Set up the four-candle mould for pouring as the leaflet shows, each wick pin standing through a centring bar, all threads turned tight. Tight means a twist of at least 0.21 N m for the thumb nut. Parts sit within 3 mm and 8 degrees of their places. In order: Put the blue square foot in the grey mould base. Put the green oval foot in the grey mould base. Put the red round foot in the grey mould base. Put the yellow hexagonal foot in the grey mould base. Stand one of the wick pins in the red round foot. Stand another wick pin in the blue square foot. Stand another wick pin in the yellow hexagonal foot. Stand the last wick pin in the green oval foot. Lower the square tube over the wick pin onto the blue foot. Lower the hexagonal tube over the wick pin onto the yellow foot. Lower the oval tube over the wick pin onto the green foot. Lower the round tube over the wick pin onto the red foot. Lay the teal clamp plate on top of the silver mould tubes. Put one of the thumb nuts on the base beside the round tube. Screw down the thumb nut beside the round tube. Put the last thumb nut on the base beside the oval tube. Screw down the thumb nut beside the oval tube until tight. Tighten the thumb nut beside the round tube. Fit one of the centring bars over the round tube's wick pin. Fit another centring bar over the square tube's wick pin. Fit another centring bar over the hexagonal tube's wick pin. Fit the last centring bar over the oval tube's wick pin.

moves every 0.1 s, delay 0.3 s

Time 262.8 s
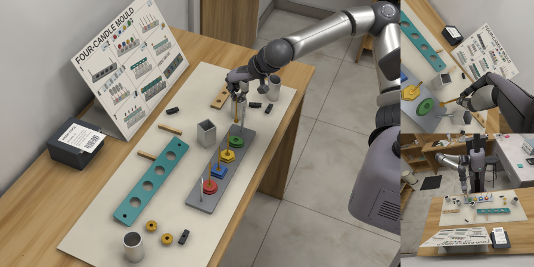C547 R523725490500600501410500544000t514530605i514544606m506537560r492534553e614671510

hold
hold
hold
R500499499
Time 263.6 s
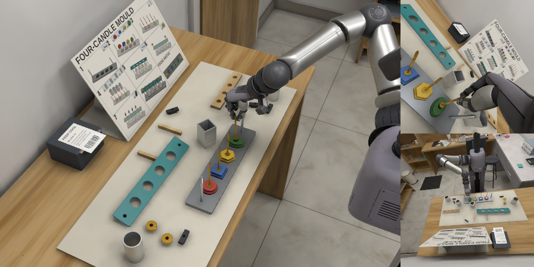C547 R522736487500600500410500544000t513530605i514544606m506537560r492534553e609673510

R500501500
hold
R500501500
R500501499
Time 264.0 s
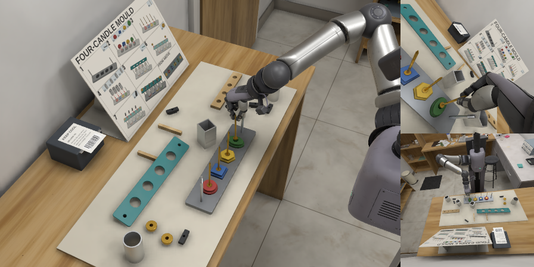C547 R522736487500600500410500544000t513530605i514544606m506537560r492534553e609673510

R500503499
R500503499
R500503499
R500503499
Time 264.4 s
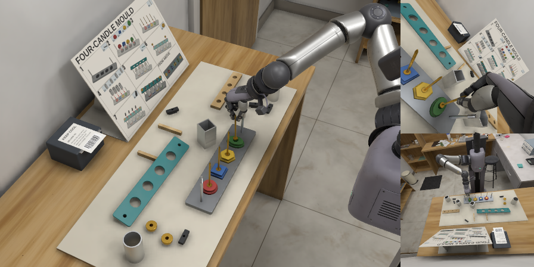C547 R522736487500600500410500544000t513530605i514544606m506537560r492534553e609673510

hold
hold
R500500499
hold
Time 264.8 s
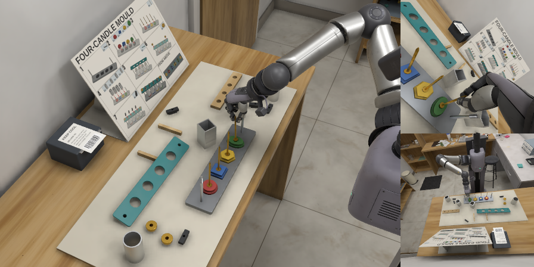C547 R522738487500600500410500544000t513530605i514544606m506537560r492534553e609673510

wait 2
Rt501503499
Rt500501500
Rt500499500
Rt500498500i500503501
Rt500497500i499505501
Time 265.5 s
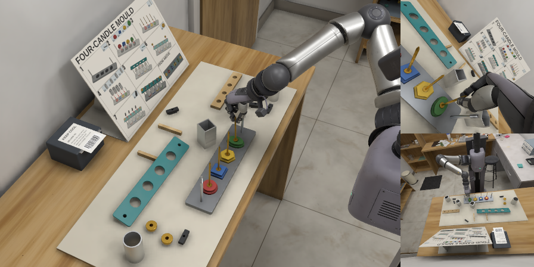C547 R522738487500600500410500544000t513530605i514544606m506537560r492534553e609673510

Rt500496500i499506501
Rt500495499i498511500m500500501r500500501
Rt500499499m500500502r500500502
Ri500506499
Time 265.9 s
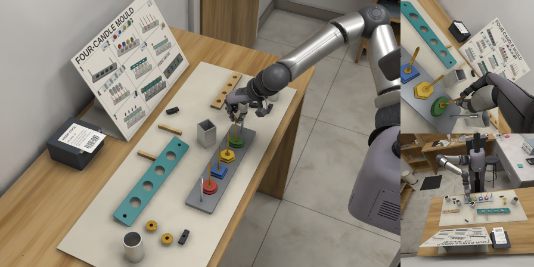C547 R522738487500600500410500544001t513528605i514545606m506537560r492534553e609673510

Ri500501499
R500498499
R500492499e502501501
R500484499e504499500
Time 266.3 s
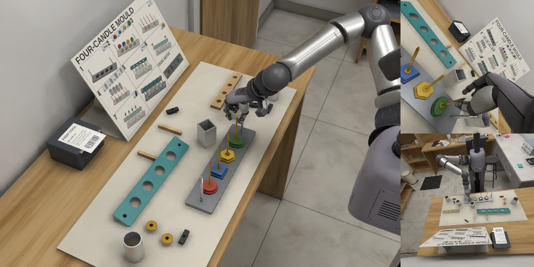C547 R522738487500600500410500544009t513525604i512554606m506537562r492534555e609673510

R500480499
R500480499
R500486499
R500492499
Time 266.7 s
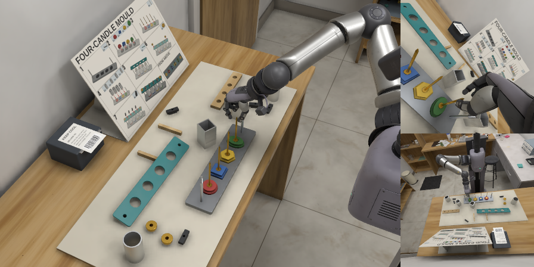C547 R522736487500600500410500544008t513525604i513554605m506537562r492534555e609673510

hold
hold
hold
hold
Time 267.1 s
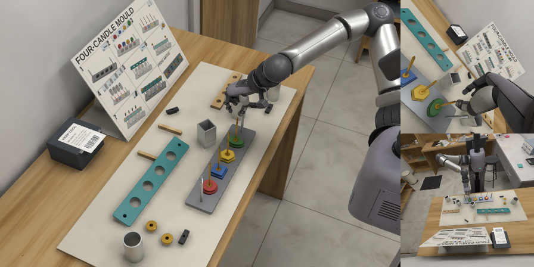C547 R522731487500600500410500544008t513525604i513554605m506537562r492534555e611672510

hold
R500500499
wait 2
Rt500499501i500501501m500499501
Rt500492502i500510502m499500508
Rt500479502i503523501m498511528
Rt500471499i505526499m497535539
Rt500473497i505524497m500549532
Ri505515497m501537514
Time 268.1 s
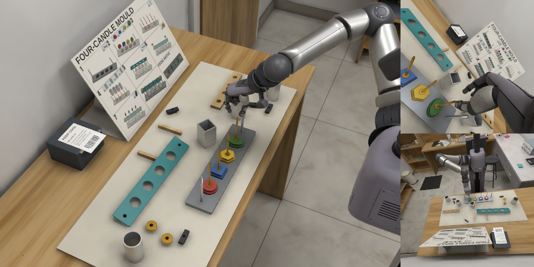C547 R522731487500600500410500544015t513521606i513560607m505536568r492534555e611672510

Rm502521501
Rm501510499
Rm501506500
hold
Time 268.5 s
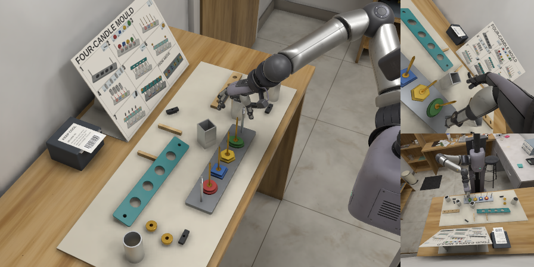C547 R522731487500600500410500544081t513491604i519588604m505584605r492534555e611672510

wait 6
R497493499500502500500t500508501i500493501m500495500
R494488499500504500500t500516501i500485501m500488500
R486492500500510500500t500515501i500486501m500488500
R479502501500516500500t500505500i500495500m500488500
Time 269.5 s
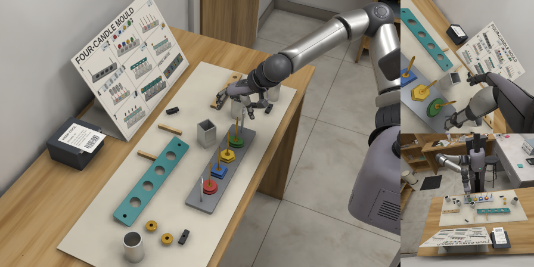C547 R522731487500600500410500544081t513490603i520589604m505590605r492534555e610672510

R469513503500523500500t500503500i500496500m500495500
R463519504500528500500t500502500i500501500m500499500
R462520503501529500500t500508500i500498500m500499500e446501477
R466520502501526500500t500501500m500498500e451506478
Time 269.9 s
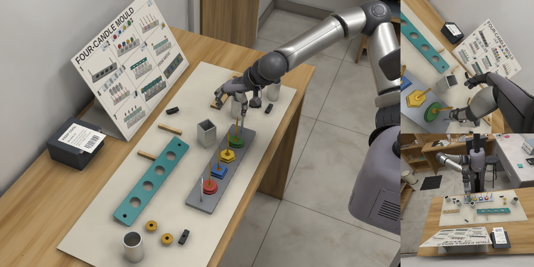C547 R519729487500600500415500552059t513505605i520575605m505577605r492534555e606669507

R476520501501518501500t500505500i500497500m500497500
R485520501500511501500t500498500i500499500
R494515500t500498500m500499500
hold
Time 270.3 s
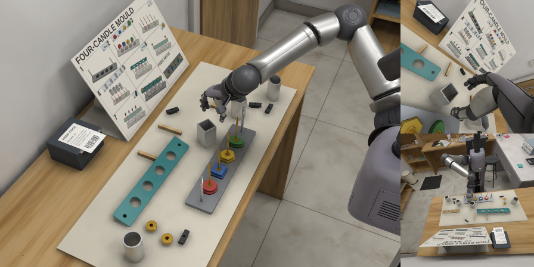C547 R505736489501600500439501579052t513509605i520573605m505573605r492534555e585669498

hold
hold
hold
R500507499
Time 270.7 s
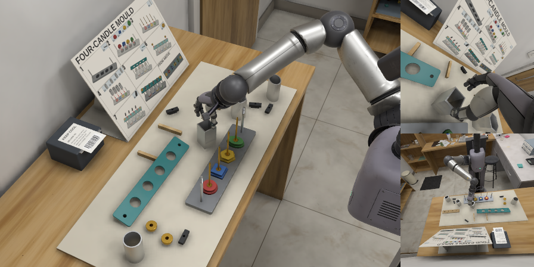C547 R502741489500600500444500583052t513507605i520572605m505572605r492534555e582670497

R501514499
R501520499
R501518499
R500512499
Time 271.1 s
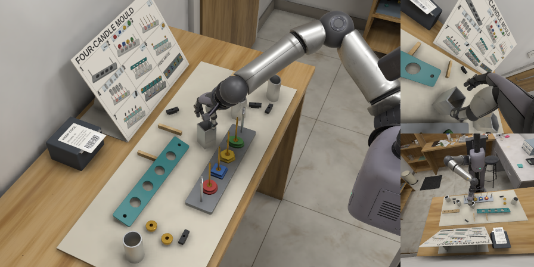C547 R502743489500600500444500583052t513507605i520572605m505572605r492534555e581671497

hold
R500501499
hold
hold
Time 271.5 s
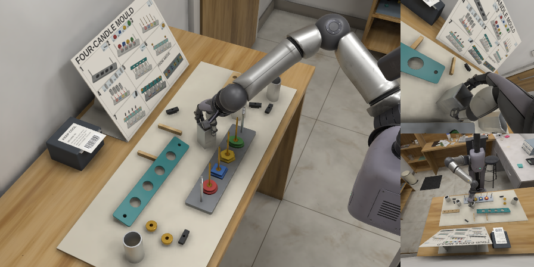C547 R503748489500600500444500583052t513507605i520572605m505572605r492534555e580673497

Rt500508500i500492500m500492500
Rt500511500i500488500m500488500
Rt500501500i500499500m500498500
Rt500505499i500499499m500498499
Rt501511498i499497499m500496499r500500498
Rt501515497i499493499m500493498
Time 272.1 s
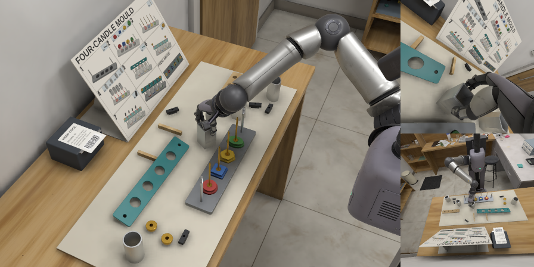C547 R503748489500600500444500583038t513513605i520564606m505564605r492534555e580673497

Rt501513498r500500497
Rt500513498i500492499m500492498
R501493498r500500498
R501481496500499500500r500500498
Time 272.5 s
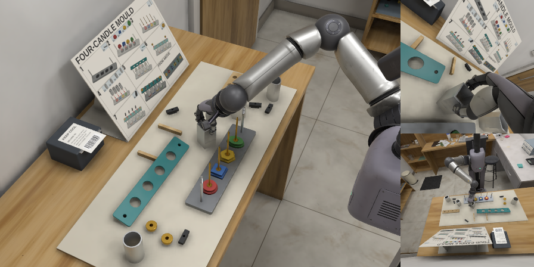C547 R503748489500600500444500583037t513516604i519565605m505565605r492534553e580673497

R503466490500496500500r500500498e511488500
R505453481500492500500e516482499
R508444471501487500500t501514497i499494499r500501498e519479498
R509438464501484500500e520476496
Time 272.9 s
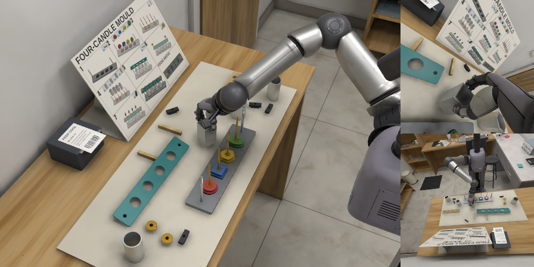C547 R503745489500600500443500582036t512515604i520564605m506564605r492534551e580672497

R511441459500481500500
R513449454500479500500r500501499
R514464452500478499500
R513480453500478499500
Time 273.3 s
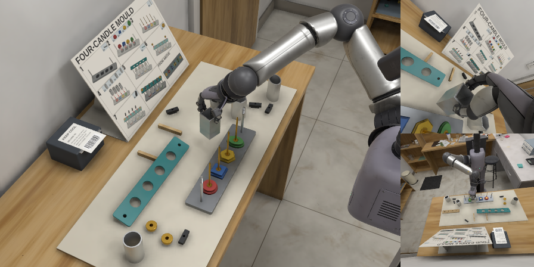C547 R505727480500600500432500573036t512515604i520564605m506564605r492535549e586665497

R510493460500481500500
R507502471500486500500e499501500
R505505483500492500500
hold
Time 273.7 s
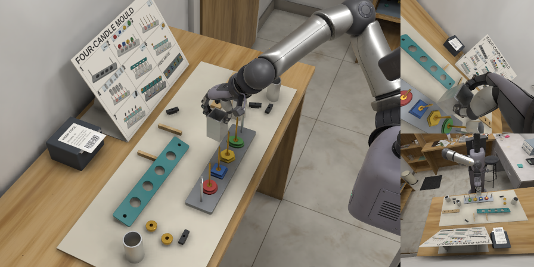C547 R509715464500600500415500553036t512515604i520564605m506564605r491535548e591659494

R501501497
R500500498
hold
hold
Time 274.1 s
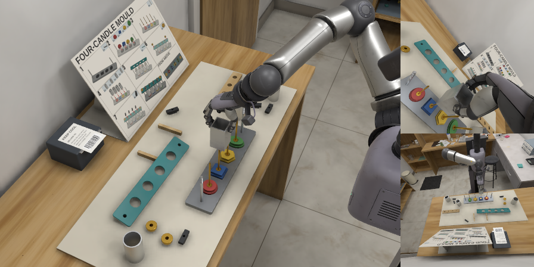C547 R511716458500600500410500545036t512515604i520564605m506564605r491535548e591659494

R499508499
R498518499
R499531499
R499538499
R500542499e487513503
R500542499e485515503
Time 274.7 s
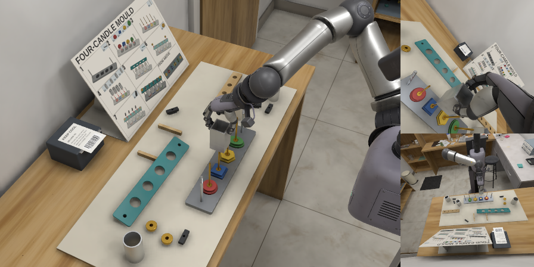C547 R511719458500600500410500545036t512515604i520564605m506564605r491535548e590660494

R500536499e487514502
R500528499e490510501
R501516498
Rt502514498m499493499r500501499
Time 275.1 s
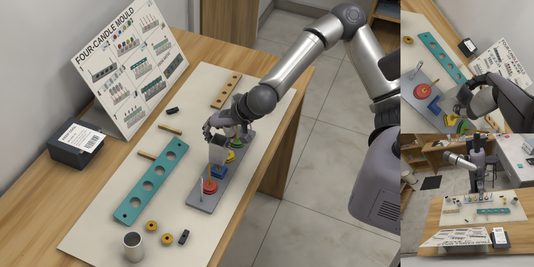C547 R510734458500600500411500545036t512515604i520564605m506564605r491535548e584665495

hold
hold
hold
R500503500
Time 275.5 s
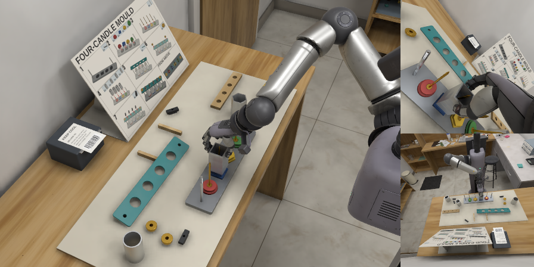C547 R510740458500600500410500545036t513515604i520564605m506564605r491536548e583667495

R501507501
R501511501
R501510500
R501507499
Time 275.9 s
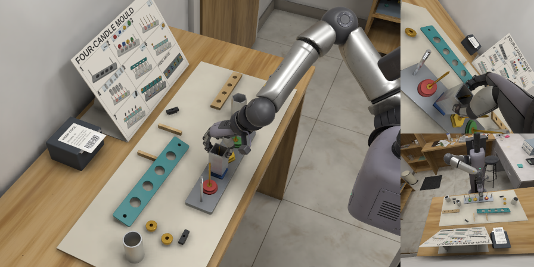C547 R510741458500600500410500545036t513515605i520564605m505564605r491536547e583667495

hold
hold
R500500499
hold
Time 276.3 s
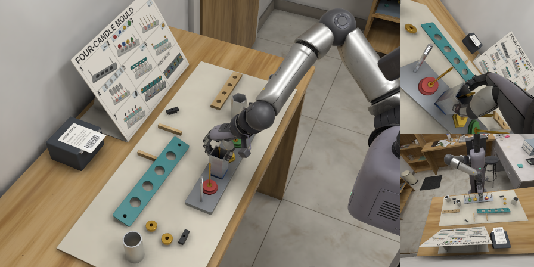C547 R511744459500600500411500545036t513515605i520564605m505564605r491536547e582668495

Rt500510498i500495499m500495498
Rt500504500i500498500m500498500
Rt500499500i500501500m500501500
Rt500498500i500502500m500502500
Rt500497500i500504500m500503500
Rt500496500i500504500m500504500
Rt500492500i500506500m500507500r500499504
Rt500494500r500498505
Rr500498506
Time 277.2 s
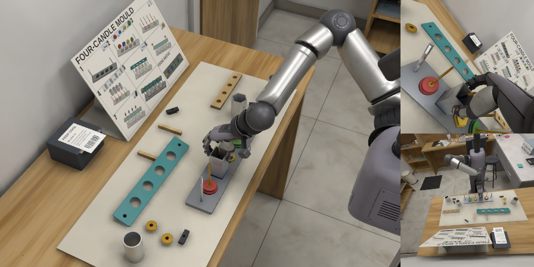C547 R511744458500600500411500545042t513512605i520567605m505567605r491536547e582668495

Rr500499504
Rr500499503
Rr500500502
R500497499500501500500
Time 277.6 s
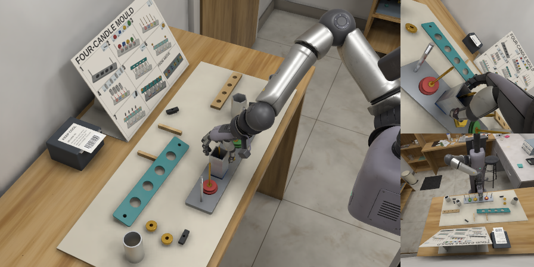C547 R511744458500600500411500545054t513506605i520572605m505573605r492534553e582668495

R500488500r500500501
R501479503
R504472512500503500500
R507471523500505500500
R512475539500508500500e532499518
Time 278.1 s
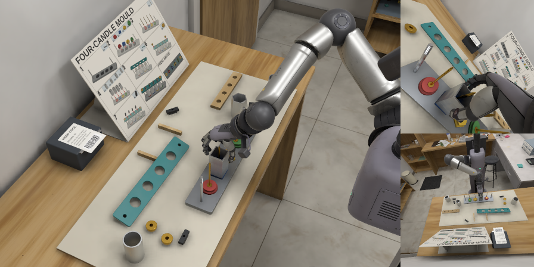C547 R511743458500600500411500545055t513505605i520572605m505573605r492534555e582667495

R515481552500511500500e537505523
R518485561500513500500e540509525
R519487565500514500500e540510522
R519490566500515500500e539512520
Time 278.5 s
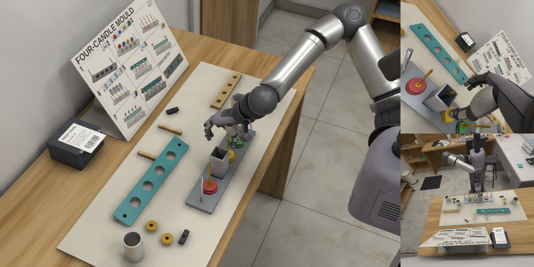C547 R513734465500600500413500550055t513505605i520572605m505573605r492534555e590665498

R519495567501515500500e536515518
R519503567501515500500e531518516
R518512565501514499500e527519514
R517519557500512499500e521520512
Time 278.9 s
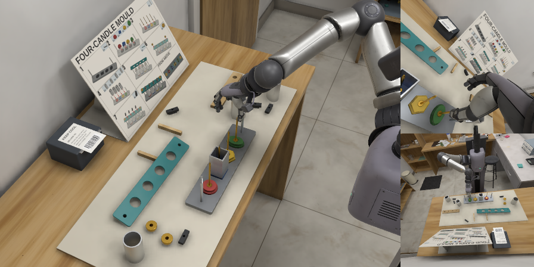C547 R520729490500600499424500565055t513505605i520572605m505573605r492534555e607670508

R514523547500510500500
R509524532501507500500
R505523518501504500500
R502516507
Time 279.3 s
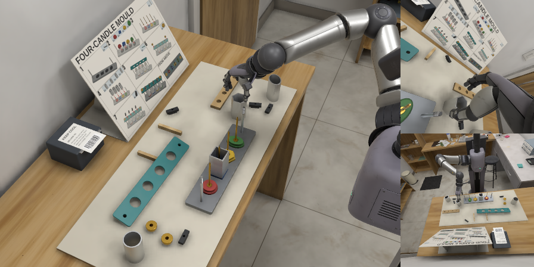C547 R526734512500600499435501576055t513505605i520572605m505573605r492534555e615676512

hold
hold
hold
hold
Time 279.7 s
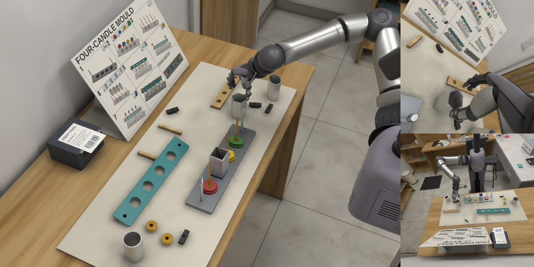C547 R528741519500600500439500579055t513505605i520572605m505573605r492534555e616679513

R500507499
R500514499
R500520498
R500519498
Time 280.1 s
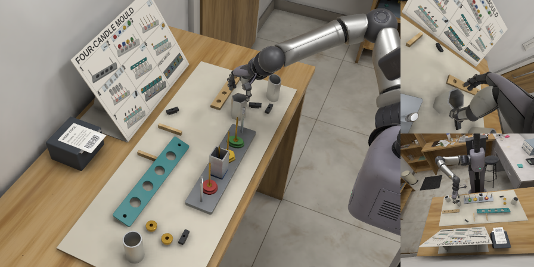C547 R528741519500600500439500579055t513505605i520572605m505573605r492534555e616679513

R500513498
hold
hold
hold
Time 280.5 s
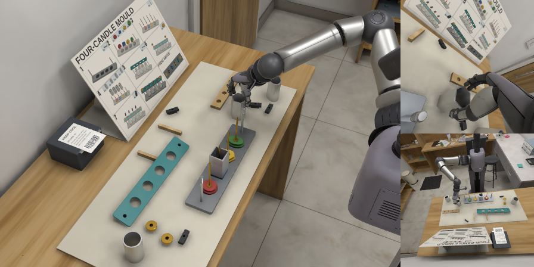C547 R528747519500600500439500579055t513505605i520572605m505573605r492534555e614680514

Rt500504500i500495500m500496500
Rt500511500i500489500m500488500
Rt499511500i500492500
Rt500504500i500498500m500499500
Rt500507499i500498500m500500499r500500498
